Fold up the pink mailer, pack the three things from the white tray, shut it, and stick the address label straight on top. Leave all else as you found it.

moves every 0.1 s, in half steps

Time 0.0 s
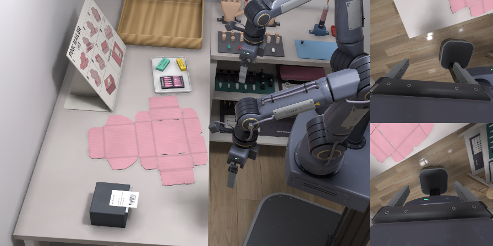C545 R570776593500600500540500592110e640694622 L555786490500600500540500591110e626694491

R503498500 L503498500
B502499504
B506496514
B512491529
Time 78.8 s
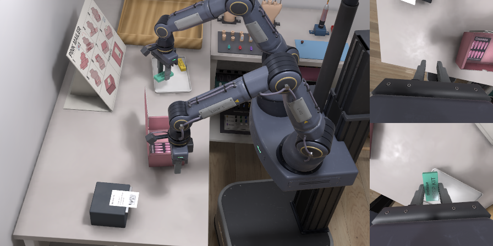C545 R499825642500600500437500578033e561722620 L512816517500600500488500599027e580718522

R504498382500536500500
R504498384498536499500
R504498382497538500500e518516421
R506500386499538502500
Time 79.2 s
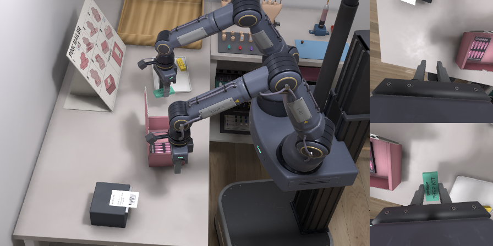C545 R499825615500600500463500593033e565724605 L512816516500600500488500599027e580718522

R504500384500538500500
R504498384498536499500
R503498389498526499500
R503498399499516502500e516526446
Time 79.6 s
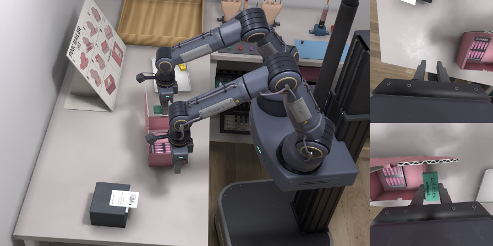C545 R500825591500600500486500599033e569728591 L512816516500600500488500599027e580718522

R504500423
R503500446
R503498474
R502498491
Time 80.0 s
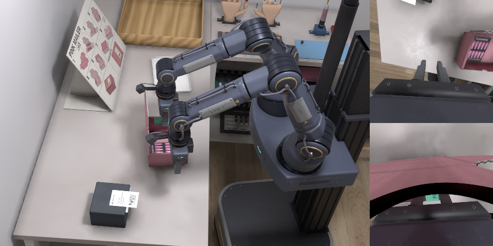C545 R501826579500600500489500599033e571732585 L512816516500600500488500599027e580718522

hold
hold
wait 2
R502498504
R501498506
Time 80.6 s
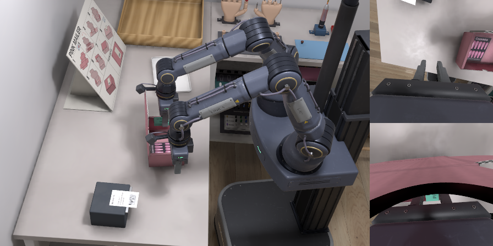C545 R501826579500600500489500599033e571731585 L512816516500600500488500599027e580718522

hold
hold
hold
R497538500
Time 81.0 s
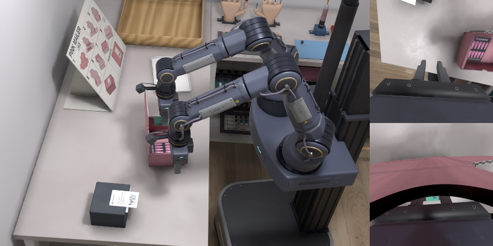C545 R500826579499600500489500599033e571731586 L512816516500600500488500599027e580718522

R493576499
R494586501
R499570502
R502546501e483528486
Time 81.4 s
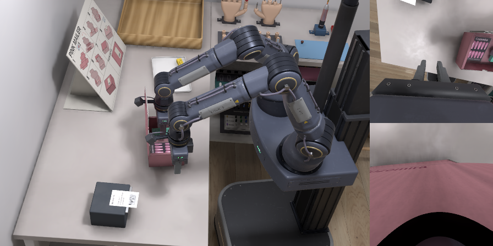C545 R499842579500600500489500599033e564738583 L512816516500600500488500599027e580718522

R502530501500500500509
R500514503
R502506501
hold
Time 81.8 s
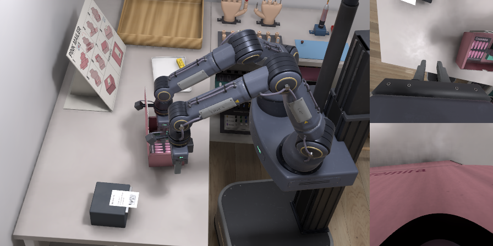C545 R499845579500600500489500599042e563741582 L512816516500600500488500599027e580718522

hold
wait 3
R502476501
R502454501
R502436501
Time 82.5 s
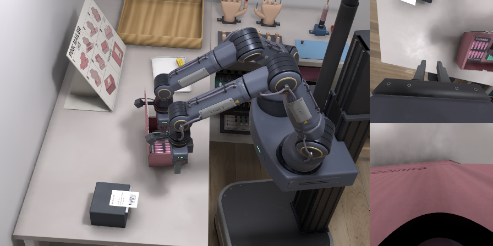C545 R499842579500600500489500599042e565738583 L512816516500600500488500599027e580718522

R502432507
R506430533
R514434565500498500539
R518454595500496500500e513458547
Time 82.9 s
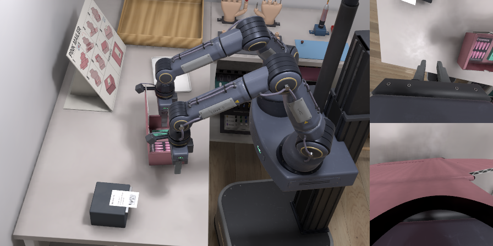C545 R500829583500600500489500599042e569730588 L512816516500600500488500599027e580718522

R521478610500494500500e504464549
R522494619500494500500e495470553
R522498619500494500500
R522500616500492500500
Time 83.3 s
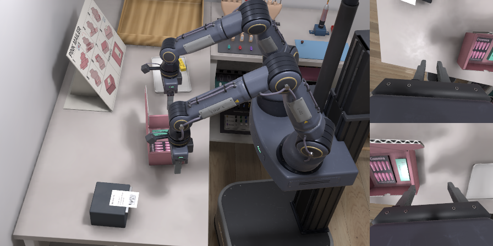C545 R504825608500600499484501599081e570723600 L512816516500600500488500599027e580718522

R522500619501492498500
R523498617501494498500
R522498619502494501500e492488558
R523498617502494501500
